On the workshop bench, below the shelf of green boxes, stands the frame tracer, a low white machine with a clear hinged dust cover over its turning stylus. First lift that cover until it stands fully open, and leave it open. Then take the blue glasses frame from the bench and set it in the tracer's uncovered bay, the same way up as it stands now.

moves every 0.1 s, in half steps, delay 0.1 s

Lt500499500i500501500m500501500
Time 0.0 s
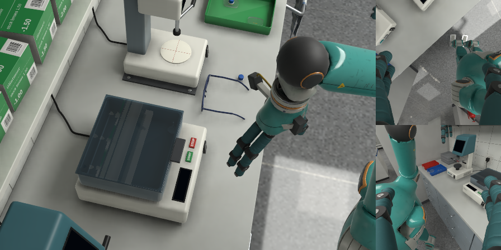C557 R630683442440521423422508562126t500425646i512574647m488574647e696738480 L548685362500600500583500555126t500575645i512426647m488426647e612664377

L496504506501498502500t500491500i500509500m500509500
L492510517503498503500t500488500i500512500m500512500
L486524532509494505500t500489500i500511500m500511500
L477540552515490509500t500491500i500511500m500511500
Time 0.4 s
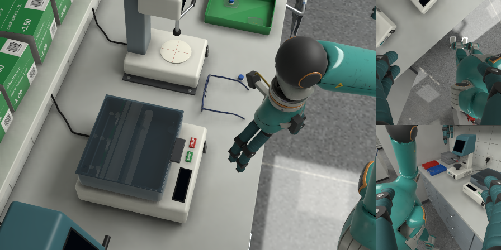C557 R630683442440521423422508562126t500425646i512574647m488574647e696738480 L548686364499600501583501556117t500568646i512434647m488434647e612665378

L471554563517488514500t500493500i500511500m500511500e513528534
L470564567518486516500t500494500i500511500m500511500e520534537
L470570567521486517500t500494500i500510500m500510500
L472574565521486517500t500494500i500504500m500504500
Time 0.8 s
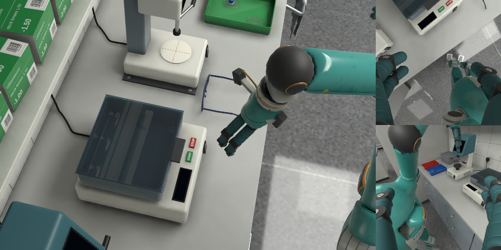C557 R630683442440521423422508562126t500425646i512574647m488574647e696738480 L541697377489599513577500563094t500558646i512447647m488447647e614671386

L474578560519486518500t500493500i500504500m500504500
L475582557518486521500t500501500e528554540
L477586553518486521500t500493501i500510500m500510500e531556537
L479588551517486519500t500497500i500501500m500501500e531562537
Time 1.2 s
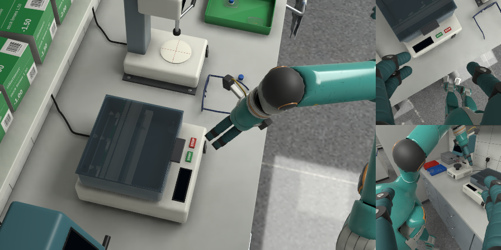C557 R630683442440521423422508562126t500425646i512574647m488574647e696738480 L534717393472592527569500572082t500552646i512453647m488453647e619683396

L480592548517486519500t500495500i500502500m500502500
L481592546516486521500t500499499i500496500m500496500
L484582538516488521500
L489580529512488519500e531544506
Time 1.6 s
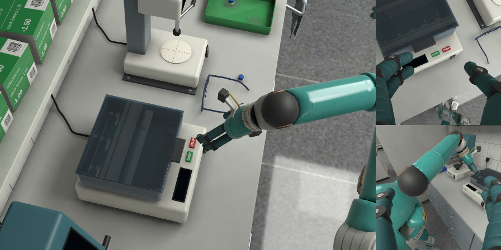C557 R630683442440521423422508562126t500425646i512574647m488574647e696738480 L529737404455583534561500579076t500548646i512455647m488455647e626698404

L491578524512488517500e537500486
L492580521512490517500e533480481
L495586518510490518500e519492489
L498562510508492514500e513496494
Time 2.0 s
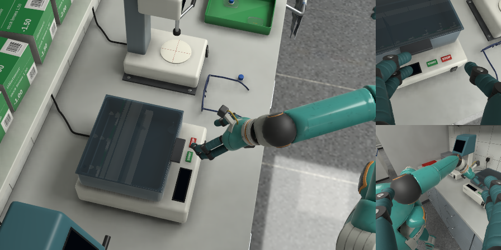C557 R630683442440521423422508562126t500425646i512574647m488574647e696738480 L527755410442573537554500584077t500548646i512453647m488453647e633702403

L502540504503494507500e505500498
L501514502502498504500e504498498
L502506499
hold
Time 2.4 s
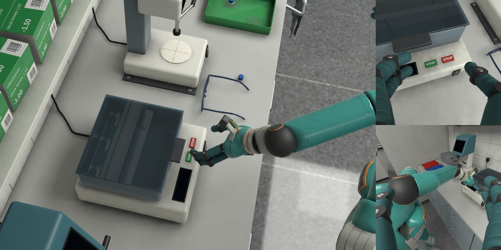C557 R630683442440521423422508562126t500425646i512574647m488574647e696738480 L527762410437568537551500586077t500548646i512453647m488453647e634702402

hold
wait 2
L498512501t500491500i500508500m500508500
L496526502t500488500i500511500m500511500
L494540501t500489500i500511500m500511500e484520513
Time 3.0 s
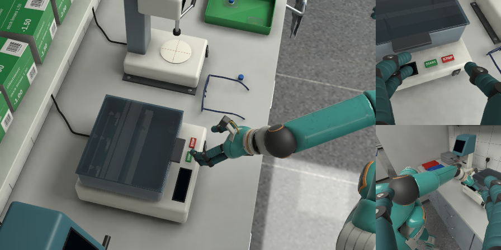C557 R630683442440521423422508562126t500425646i512574647m488574647e696738480 L527762410437568537551500586077t500548646i512453647m488453647e634703403

L492548501t500489500i500512500m500512500e480522515
L485542500t500498500i500502500m500502500e475524517
L479532502t500490498i500508499m500508499e470522515
L475520502t500496500i500505500m500505500e468510512
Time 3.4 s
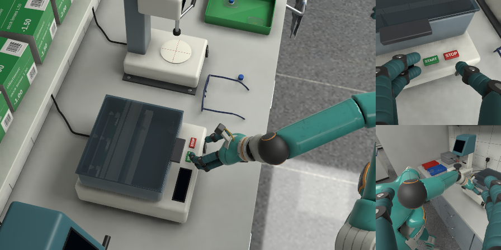C557 R630683442440521423422508562126t500425646i512574647m488574647e696738480 L524772411437568537551500586050t500534646i512467647m488467647e630708406

L470504502t500491498i500508498m500508498
L470496500t500500501i500502500m500502500
L471486499
L481472497t500502501
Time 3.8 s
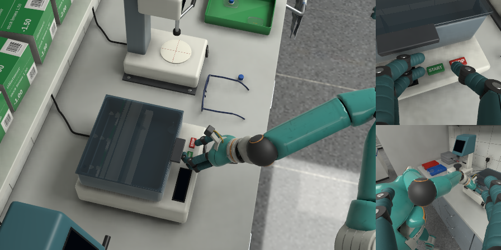C557 R630683442440521423422508562126t500425646i512574647m488574647e696738480 L518774411437568537551500586037t500527645i512473646m488473646e622708408

L488458497
L488446498501500502500
L486432497503500503500
L478418501504500505500i500497501
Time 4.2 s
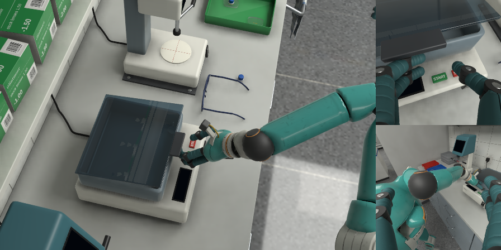C557 R630683442440521423422508562126t500425646i512574647m488574647e696738480 L515766410437568537551500586039t500529646i512473646m488472646e621702406

L472410506503500507500
L462410508504500509500
L452414510506500508500e477478493
L444418511506500508500
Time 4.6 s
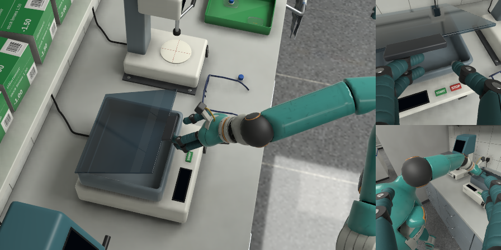C557 R630683442440521423422508562126t500425646i512574647m488574647e696738480 L510750411434564539551500586040t500529646i512472647m488472646e619692402

L438426514504500509500i500499500
L432428514504498509500
L426436515506498508500
L420442517507500510500i500500499
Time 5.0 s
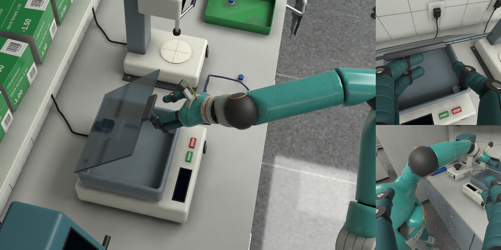C557 R630683442440521423422508562126t500425646i512574647m488574647e696738480 L495730414429558541550500587040t500529646i512471647m488472646e610688401

L416450517507500510500
L412460519506500508500e424498490
L408470520504500509500e421504489
L406480519504498509500e418512488
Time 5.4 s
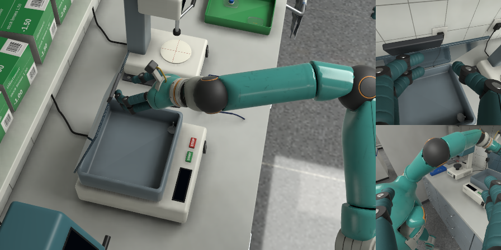C557 R630683442440521423422508563126t500425646i512574647m488574647e696738480 L477719418426552543550499587040t500529646i512472646m488472646e595686399

L406488519505500507500
L416492517504500505500i500500501
L431504513
L454504509
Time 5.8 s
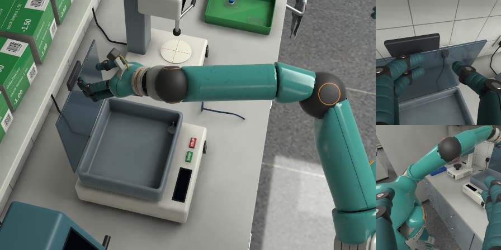C557 R630683442440521423422508563126t500425646i512574647m488574647e696738480 L456715422424547544549499587040t500529646i512472646m488472646e576690396

L475502507
L488500503
hold
Li500496501
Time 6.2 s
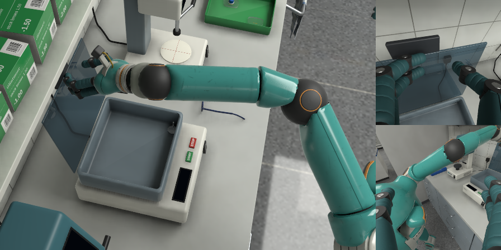C557 R631683442440521423422508562126t500425646i512574647m488574647e696738480 L450716423423547544549500587039t500529646i512475646m488472646e569694394

Li500495502
L500502504i500494502
L511502504
L526502504500502500500i500494502
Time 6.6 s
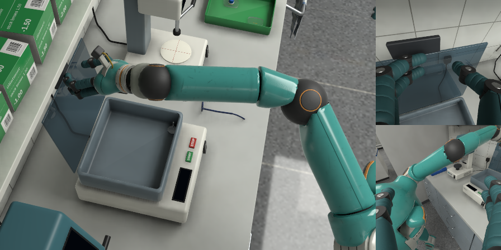C557 R630683442440521423422508562126t500425646i512574647m488574647e696738480 L450716423423547543549499587039t500529646i512474646m488472646e570694394

L553506507498510496500e542474506
L575510513497520493500i500501500
L587520519494528492500
L587530525494532492500i500503499
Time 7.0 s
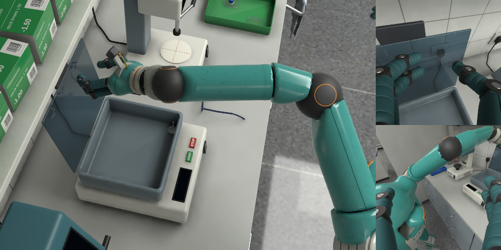C557 R630683442440521423422508562126t500425646i512574647m488574647e696738480 L461717425428549549556499583041t500529646i512469648m488472647e578689396

L584538529492534491500
L582540532492534491500e530486500
L580542533492532491500e528502510
L578548534490532491500e527520521
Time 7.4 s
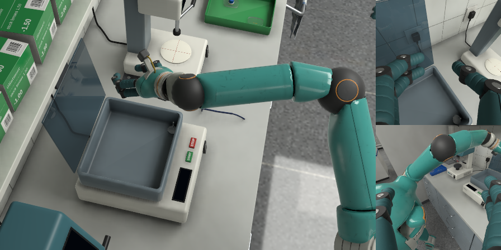C557 R630683442440521423422508562126t500425646i512574647m488574647e696738480 L480725432444555562574500567040t500529646i512472647m488472647e587686396

L572554536491534493500
L569556538491534493500e516528521
L567556538491532493500e516538526
L563560540489532496500e512538523
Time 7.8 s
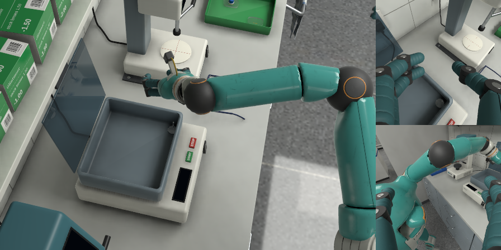C557 R630683442440521423422508562126t500425646i512574647m488574647e696738480 L497736440464563569589500546040t500529646i512472647m488472647e593690401

L561564539489534496500e509548526
L556568539489534496500e504550524
L553576540489534496500e501548522
L546568541490532498500e502556521
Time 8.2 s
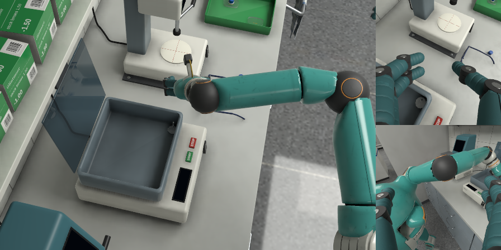C557 R630683442440521423422508562126t500425646i512574647m488574647e696738480 L510749447481569570597500526040t500529646i512472647m488472647e595701407

L543580538488532498500e494564522
L536580539489532500500e489552514
L526580534491530500500e482554510
L516572528494526501500e481562511
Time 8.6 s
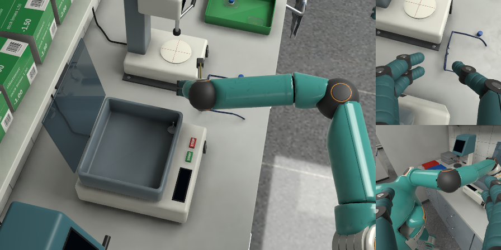C557 R630683442440521423422508562126t500425646i512574647m488574647e696738480 L522768457502575566600500498040t500529646i512472647m488472647e595713411

L509558516496516500500e488550507
L505536511
L502512505
hold
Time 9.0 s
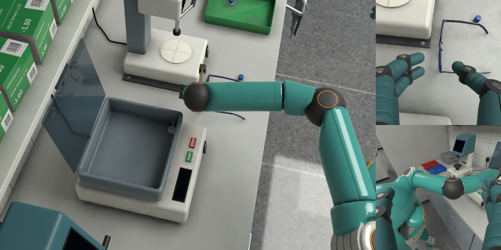C557 R630683442440521423422508562126t500425646i512574647m488574647e696738480 L525781461510578562599500485040t500529646i512472647m488472647e592723412

hold
hold
L501514506t500496500i500505500m500504500
L503530512498502501500t500495500m500505500
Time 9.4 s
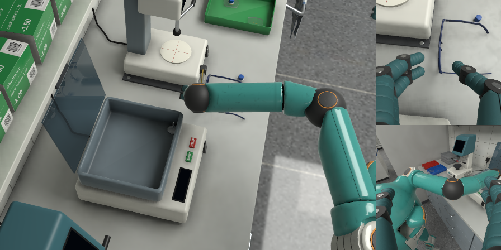C557 R630683442440521423422508562126t500425646i512574647m488574647e696738480 L525782461510577563599499485040t500529646i512472647m488472647e592723412

L506548519498504501500t500495500i500505500
L506558524t500495500i500505500m500508500
L505558522t500495500i500505500m500505500
L504548518501500502500t500495500i500505500m500505500
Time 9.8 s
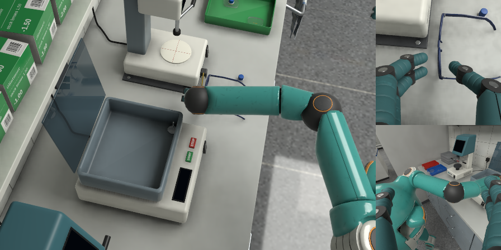C557 R630683442440521423422508562126t500425646i512574647m488574647e696738480 L526791465511578562599500483029t500524646i512477647m488477647e591729413

L503532512t500495500i500505500m500505500
L502518505t500495500i500505500m500505500
L501508502t500495500i500505500m500505500
Lt500495500i500505500m500505500
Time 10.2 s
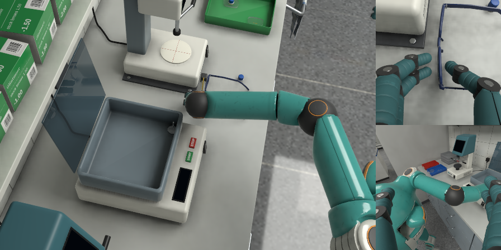C557 R630683442440521423422508562126t500425646i512574647m488574647e696738480 L527799468510578562599500483017t500518646i512483647m488483647e591734413

L500500500t500495500i500505500m500505500
Lt500495500i500505500m500505500
Lt500495500i500506500m500505500
Lt500499500i500506500m500501500
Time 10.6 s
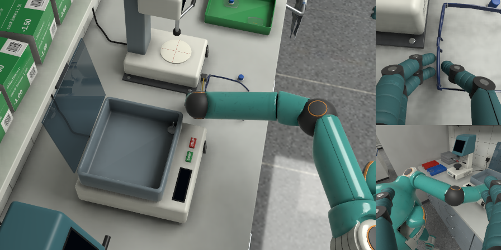C557 R630683442440521423422508562126t500425646i512574647m488574647e696738480 L527799468510578562599500483007t500512646i512488647m488488647e591734413

Lt500496499i500503499m500503499
Lt500490496i500506497m500507497
Lt500485492i500510494m500511495
Lt500484492i500511495m500512495
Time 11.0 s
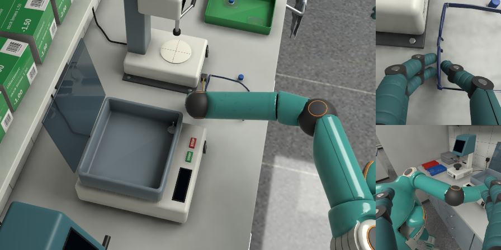C557 R630683442440521423422508562126t500425646i512574647m488574647e696738480 L527799468510578562599500483004t500511646i512490647m488489647e591734413

L500498500t500484492i500512494m500513494
L500490500t500485493m500513495
L500478500e500480500
L499456498500496500500
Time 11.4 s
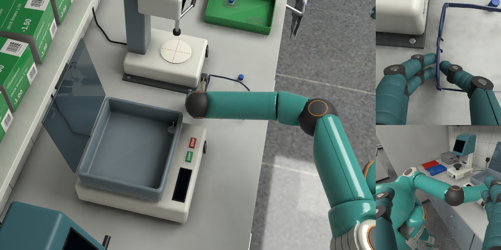C557 R630683442440521423422508562126t500425646i512574647m488574647e696738480 L527799468510578562599500483003t500510645i512490647m488490647e591734413

L497436493500490500500
L495424489500480500500
L494418485500470500500
L491420480500464500500
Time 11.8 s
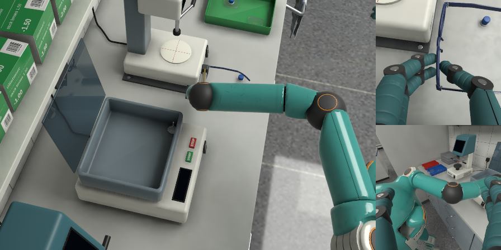C557 R630683442440521423422508562126t500425646i512574647m488574647e696738480 L526786467505578563600501492003t500510645i512490646m488490647e595726413

L486424473499462498500e537456495
L481428467499464498500e530456494
L477428462500464500500
L474440455500464500500
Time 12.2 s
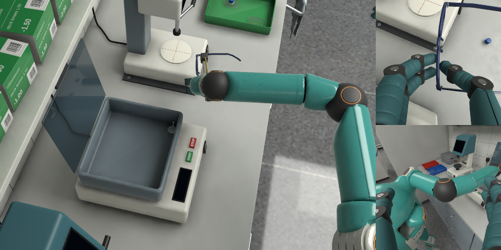C557 R630683442440521423422508562126t500425646i512574647m488574647e696738480 L523770462490578562599500516003t500510645i512490646m488490647e603717412

L469440450500464500500
L467450445500464500500
L465458439500464500500
L461466436500464500500e502482495
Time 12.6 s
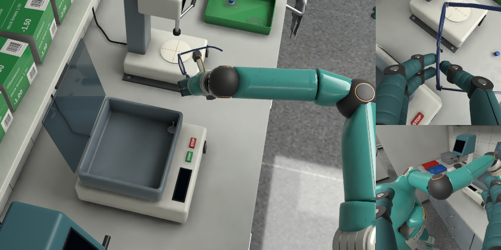C557 R630683442440521423422508562126t500425646i512574647m488574647e696738480 L515755450471578556589500546002t500510645i512490646m488490647e607712411

L460472434500464500500e498484495
L460480434500464500500e494490496
L458486433498462501500e490494498
L457494431498464501500
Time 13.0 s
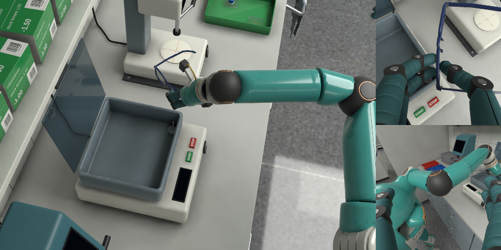C557 R630683442440521423422508562126t500425646i512574647m488574647e696738480 L506749435457578546573499569002t500510645i512490646m488490647e606708410

L457496431500464500500
L457502431500462500500
L457508431498464501500
L458514433498464501500
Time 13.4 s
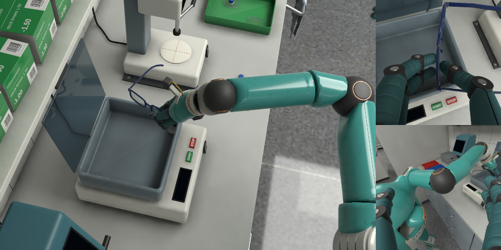C557 R630683442440521423422508562126t500425646i512574647m488574647e696738480 L496748420446578532550499587002t500510645i512490646m488490647e602709410

L459520435501464502500e472512501
L462524438501466502500e472512501
L467524445500472500500e472516501
L476520460500484500500e476512500
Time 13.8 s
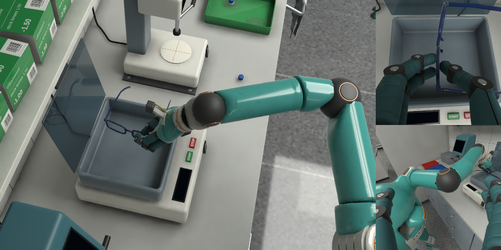C557 R630683442440521423422508562126t500425646i512574647m488574647e696738480 L486752405439578516525500597002t500510645i512490646m488490647e595712411

L485514476e484504498
L493508490
hold
hold
